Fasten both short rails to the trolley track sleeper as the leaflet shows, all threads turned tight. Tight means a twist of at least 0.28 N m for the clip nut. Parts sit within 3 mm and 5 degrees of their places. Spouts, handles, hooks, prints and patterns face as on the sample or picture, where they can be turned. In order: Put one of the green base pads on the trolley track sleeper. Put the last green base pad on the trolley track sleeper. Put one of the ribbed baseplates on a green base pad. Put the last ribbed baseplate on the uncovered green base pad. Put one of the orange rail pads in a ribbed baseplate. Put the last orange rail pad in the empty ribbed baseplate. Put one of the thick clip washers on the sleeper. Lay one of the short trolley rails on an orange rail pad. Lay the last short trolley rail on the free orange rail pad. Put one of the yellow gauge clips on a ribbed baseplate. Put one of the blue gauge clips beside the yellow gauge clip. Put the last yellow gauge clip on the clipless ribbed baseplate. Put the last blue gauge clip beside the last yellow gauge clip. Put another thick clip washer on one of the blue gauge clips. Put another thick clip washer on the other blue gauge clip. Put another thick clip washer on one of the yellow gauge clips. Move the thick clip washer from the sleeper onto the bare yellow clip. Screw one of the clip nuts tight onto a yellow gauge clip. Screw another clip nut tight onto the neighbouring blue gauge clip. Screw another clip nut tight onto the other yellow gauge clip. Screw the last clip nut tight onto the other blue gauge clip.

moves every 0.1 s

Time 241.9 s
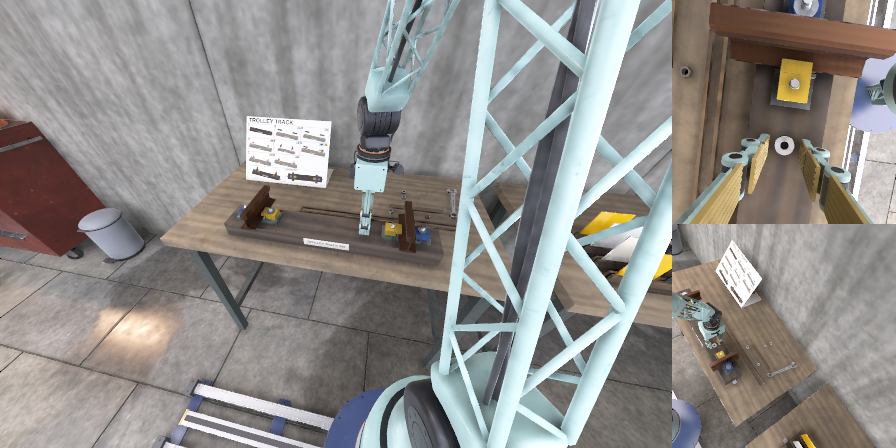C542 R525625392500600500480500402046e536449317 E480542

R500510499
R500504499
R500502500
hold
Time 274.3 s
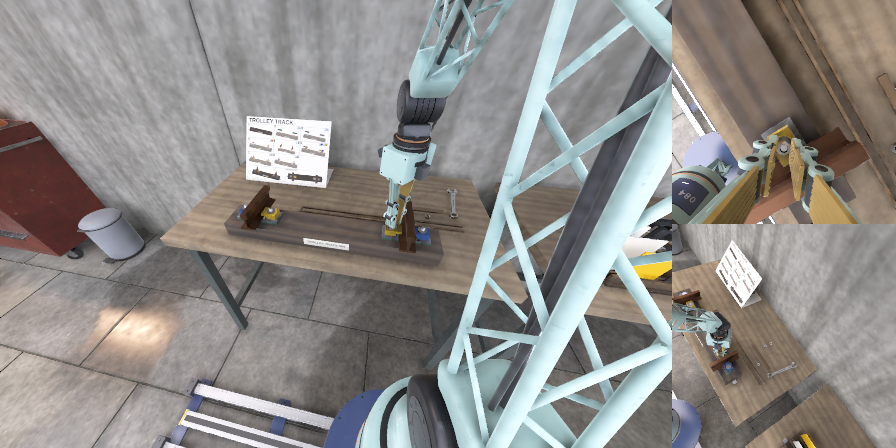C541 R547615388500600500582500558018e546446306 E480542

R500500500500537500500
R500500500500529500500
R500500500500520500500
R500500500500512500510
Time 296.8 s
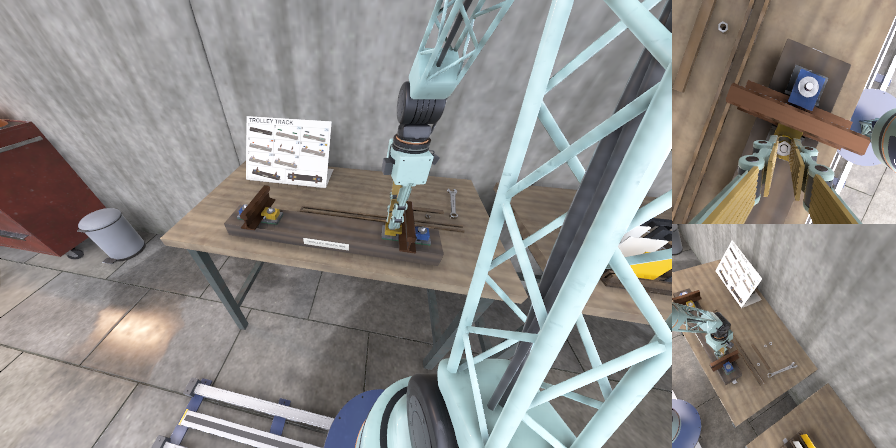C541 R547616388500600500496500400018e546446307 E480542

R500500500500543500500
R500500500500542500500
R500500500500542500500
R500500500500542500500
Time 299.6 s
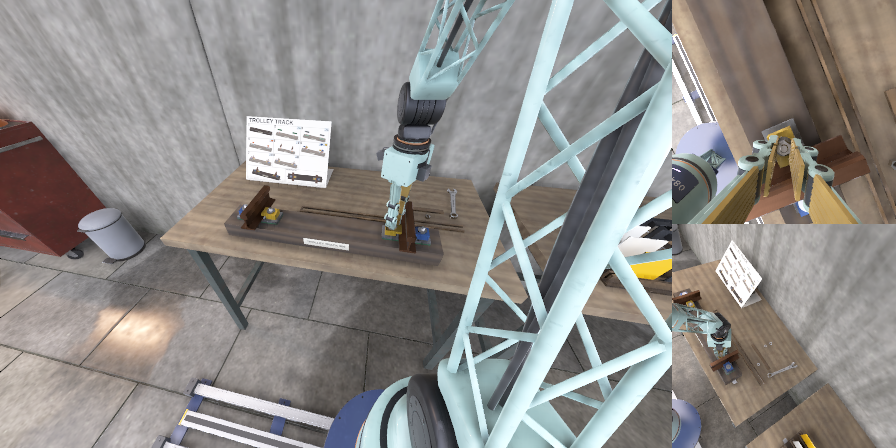C541 R547617388500600500569500573018e546446307 E480542

hold
hold
R500500500500502500510
R500500500500502500504
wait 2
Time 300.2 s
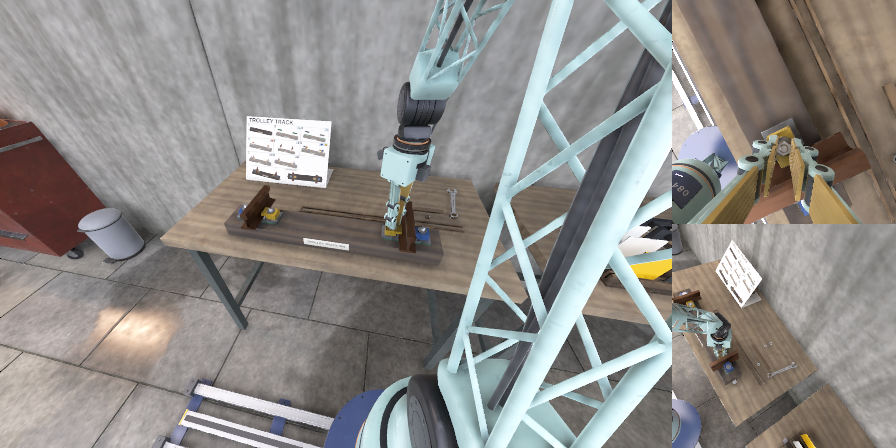C541 R547617388500600500571500570018e546446307 E480542

hold
hold
hold
hold
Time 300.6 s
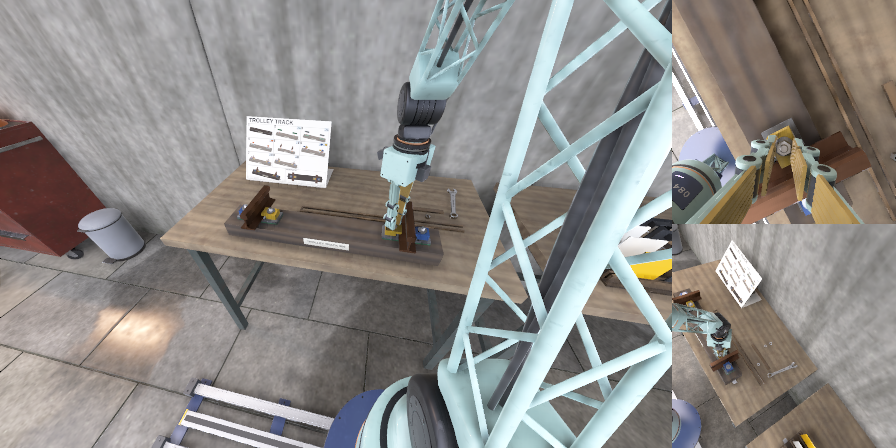C541 R547617388500600500572500569023e546446307 E480542

R500494500
R500486500
R500475500
R501468501500498500500
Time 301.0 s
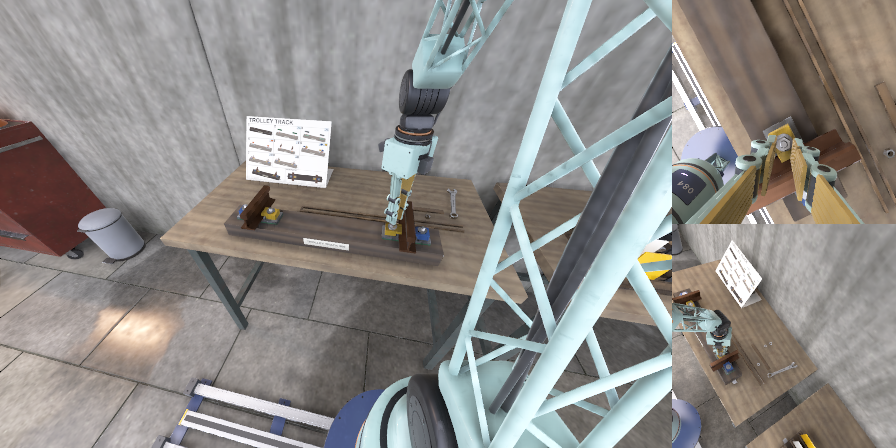C542 R547609388500600500572500569023e546444302 E480542

R506470505500492500500
R512478511500485500512
R520488517499476500500
R526494521499468500500
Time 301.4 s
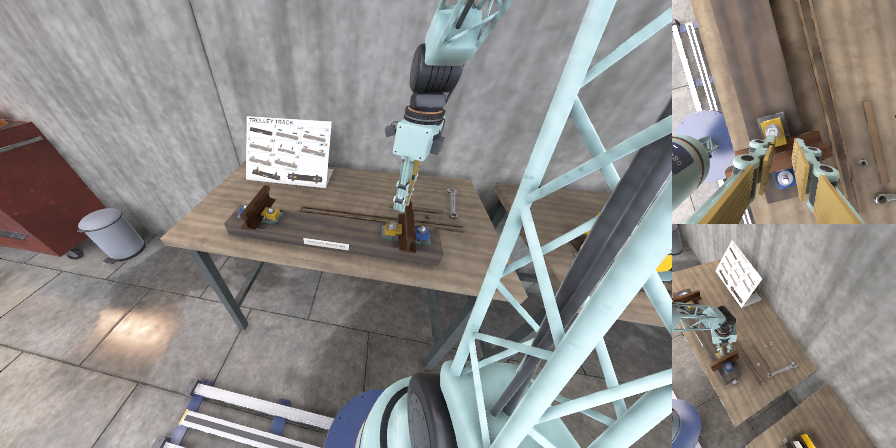C541 R553600393499600500551500586033e547443299 E480542

R530499525500465499500
R530500525500464499500
R530500525501464499500
R530501526501463499500
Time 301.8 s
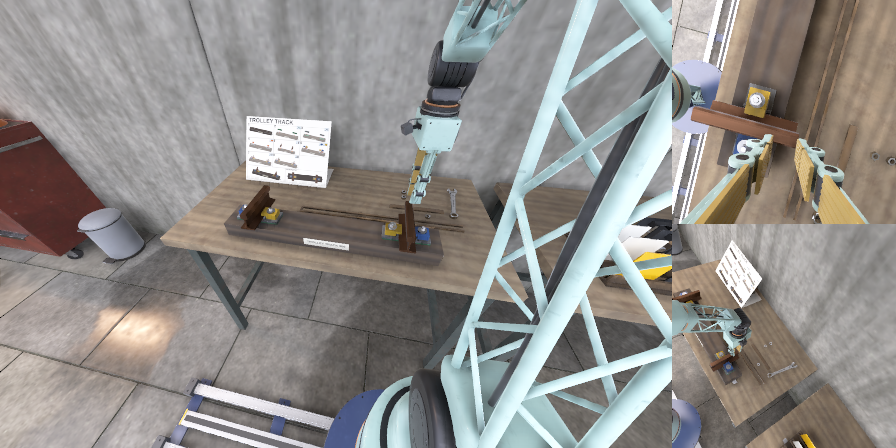C542 R566600403499600499501501600035e552446308 E480542

R530500525501463499500
R530501526501464498500
R530501525501464498500
R530501525501463499500
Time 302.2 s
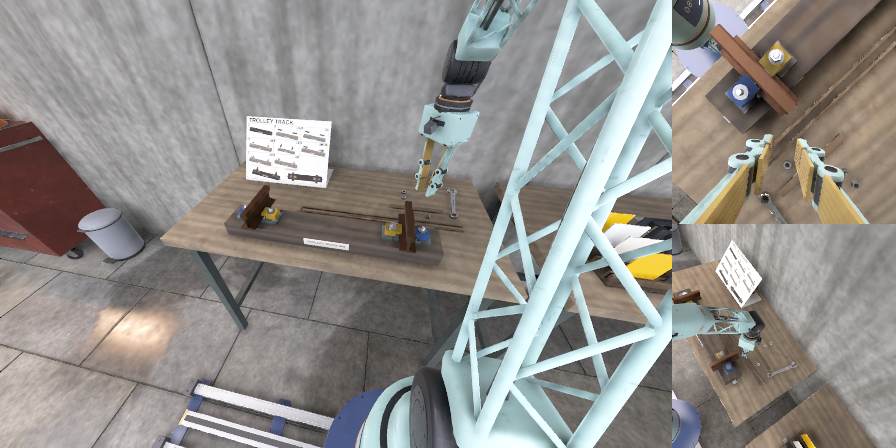C541 R578600414499600499449500586035e557450317 E480542

R531501526501463499500
R530502525501464499500
R527507523501467499500
R523522519501472499500
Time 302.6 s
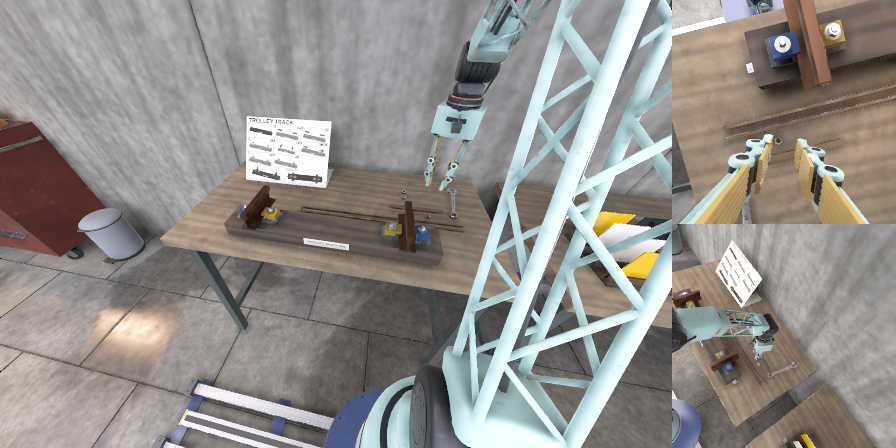C541 R590602424499600499414499551035e564455327 E480542

R517537515502478499500
R511550510502485498500
R507555505501491498500
R503550503
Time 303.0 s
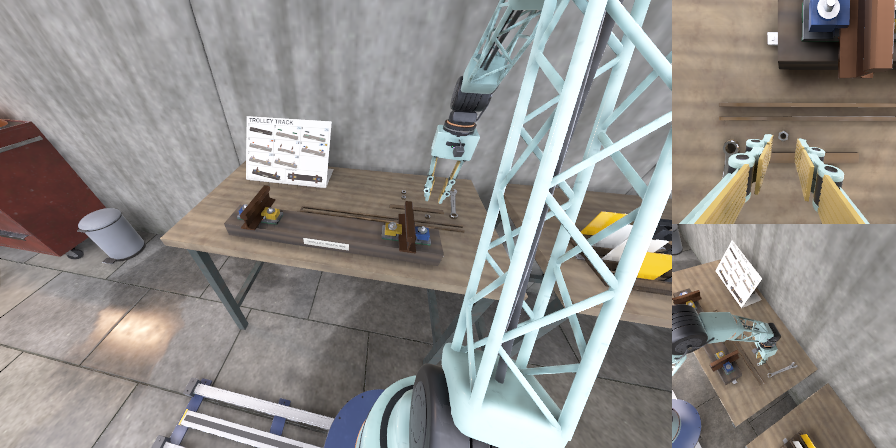C542 R595623427499600498405500532035e569462340 E480542

R501539500502499499500
R499525499
R499515499
R499507500
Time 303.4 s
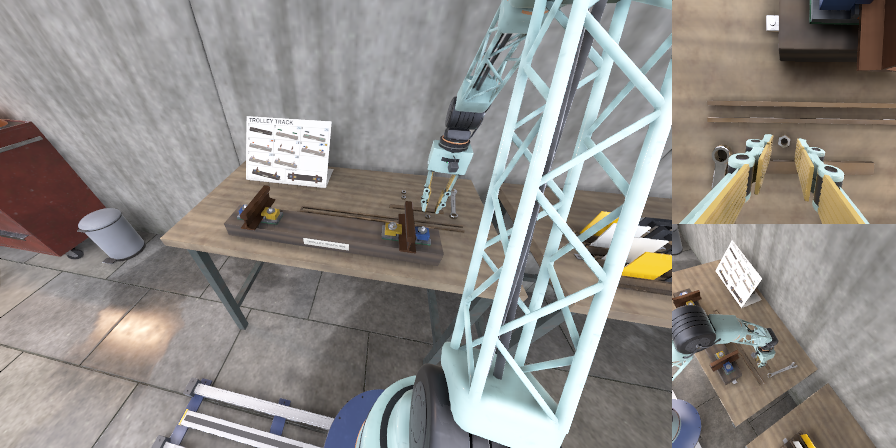C541 R595633427500600500405500532035e571466346 E480542

hold
hold
R500505500
R500510500
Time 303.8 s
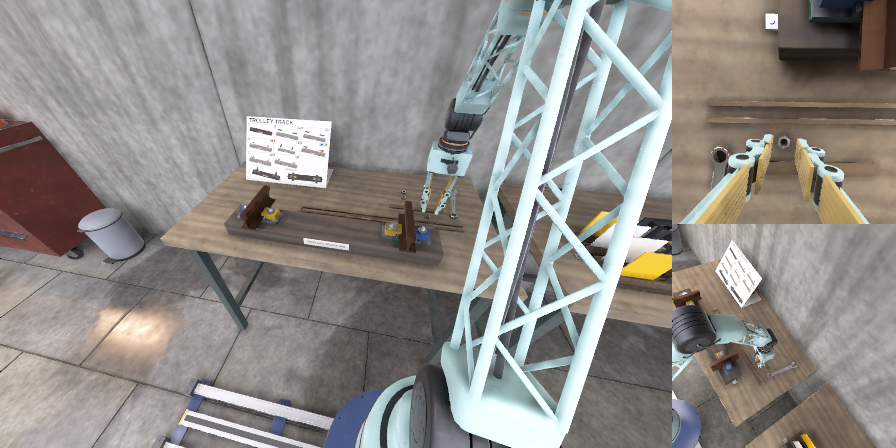C541 R595634427500600500405500532035e571466346 E480542

R500516500
R500518500
R500516500
R500511500
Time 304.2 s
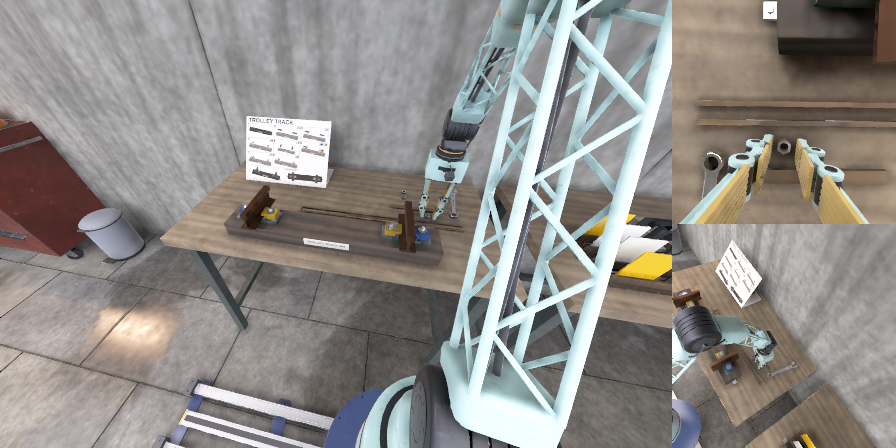C542 R595641427500600500405500532035e572469350 E480542

R500504499500500500500
R500502500
R500500500500500500465
hold
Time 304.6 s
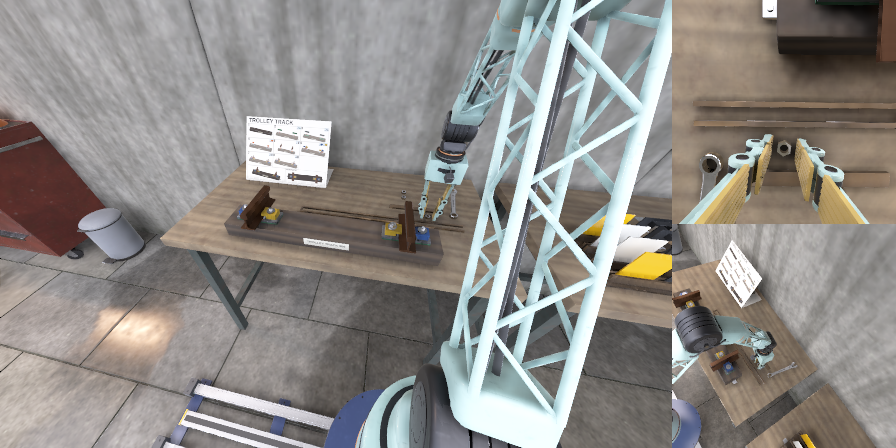C541 R595642427500600500405500532033e572470351 E480542

hold
hold
hold
hold
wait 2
